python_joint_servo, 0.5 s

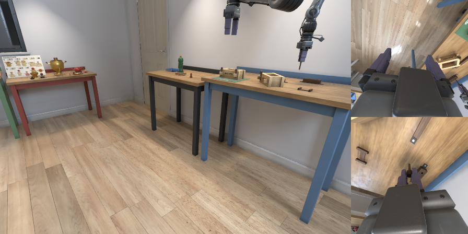R joints -39 94 -36 101 -15 -8 68, 131 -561 1025, 0 0 -100, 45 -89 0, 16. L joints 23 -8 -40 88 23 -112 19, 462 -34 1194, 0 0 -100, 0 -100 0, 94. Torso joints 757. Base. Camera 63 1051 1148, 54 -75 -37, -82 -58 -1
right.servo_j([-0.680, 1.635, -0.636, 1.770, -0.260, -0.147, 1.191])
right.gripper.move(0.016)
left.servo_j([0.396, -0.148, -0.704, 1.536, 0.394, -1.960, 0.336])
left.gripper.move(0.094)
torso.move(0.757)
base.move(0.000, 0.000, 0.000)

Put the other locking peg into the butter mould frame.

right.servo_j([-0.368, 1.345, -0.522, 1.898, -0.751, -0.462, 1.244])
right.gripper.move(0.000)
left.servo_j([0.397, -0.148, -0.703, 1.537, 0.394, -1.962, 0.336])
